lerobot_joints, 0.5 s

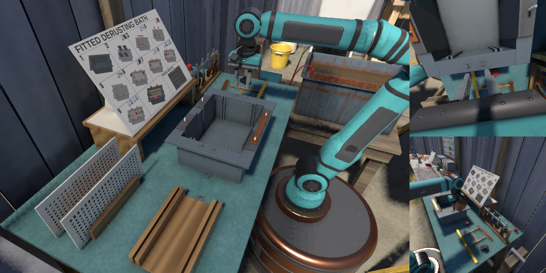R joints -14 -23 111 2 92 93, 408 96 162, -1 3 -100, 98 19 0, 31. Base. Camera 84 910 639, 39 -65 -65, -86 -52 0
{"j1.pos": -14.2, "j2.pos": -22.7, "j3.pos": 111.2, "j4.pos": 2.0, "j5.pos": 91.6, "j6.pos": 93.5, "grip.pos": 29, "forward.pos": 0.0, "left.pos": 0.0, "turn_left.pos": 0.0}

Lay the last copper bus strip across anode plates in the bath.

{"j1.pos": 2.7, "j2.pos": -14.6, "j3.pos": 107.4, "j4.pos": 2.1, "j5.pos": 87.6, "j6.pos": 73.7, "grip.pos": 29, "forward.pos": 0.0, "left.pos": 0.0, "turn_left.pos": 0.0}
